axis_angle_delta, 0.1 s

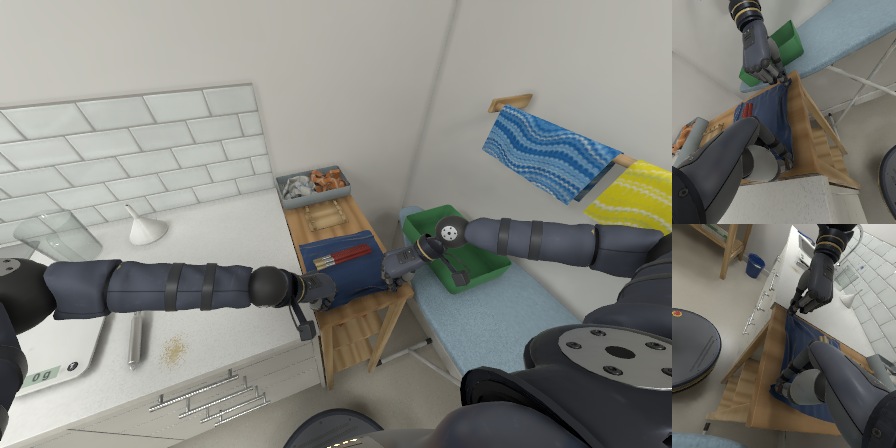R 378 -284 932, 0 0 -100, 26 96 0, 0, tips 13 42 125, 17 52 126, 7 45 63, -10 43 56, -22 42 51. L 387 -89 933, 0 0 -100, -30 95 0, 0, tips 12 -41 125, 16 -53 126, 6 -45 63, -10 -43 56, -22 -42 51. Base. Head -20 46. Camera 126 -28 1509, 66 -24 -72, -34 -94 0

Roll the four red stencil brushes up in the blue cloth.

right position: 0.0 0.0 0.0; thumb: 0.5 2.4 -1.0; index: 0.5 -2.4 -1.1; middle: 0.0 0.0 0.1; ring: 0.0 0.0 0.0; little: 0.0 0.0 0.0
left position: 0.0 0.0 0.0; thumb: 0.6 -2.3 -1.0; index: 0.5 2.4 -1.1; middle: 0.0 0.0 0.1; ring: 0.0 0.0 0.0; little: 0.1 0.1 0.0
base: 0.0 0.0 0.0
